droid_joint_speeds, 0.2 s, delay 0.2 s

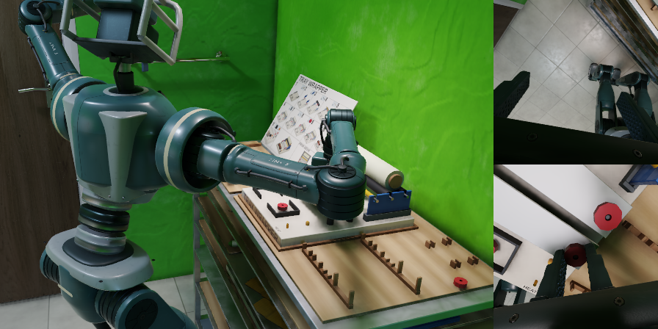R joints 73 84 -65 121 -87 98 18, 350 -378 99, 0 0 -100, 32 -95 0, 25. L joints 2 134 10 94 135 -96 10, 356 412 328, 0 0 -100, 0 -100 0, 110. Torso joints 356. Base. Camera -633 -933 640, 71 60 -37, 66 -75 3

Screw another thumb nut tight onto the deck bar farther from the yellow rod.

[-0.04, 0.00, 0.04, 0.00, 0.00, 0.01, 1.29, 0.87, 0.00, 0.00, 0.00, 0.00, 0.00, 0.00, 0.00, 0.00, 0.000, 0.000, 0.000, 0.00]
